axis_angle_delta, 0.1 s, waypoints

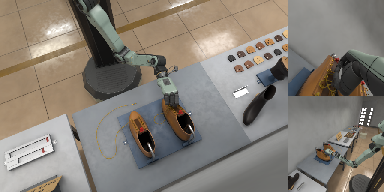R 727 329 145, 71 -4 -71, 71 8 70, 0, tips 23 48 129, 25 64 131, 8 53 79, -14 51 70. Camera 1082 100 1236, -38 8 -92, 23 97 -2

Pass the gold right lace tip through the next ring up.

position: 0.2 0.5 -0.2; rotation: 0.72 -0.01 0.69 5.5; gripper: 0.1; thumb: 0.0 0.3 -0.2; index: 0.1 -0.4 -0.2; middle: 0.0 0.0 0.0; ring: 0.0 0.1 -0.1
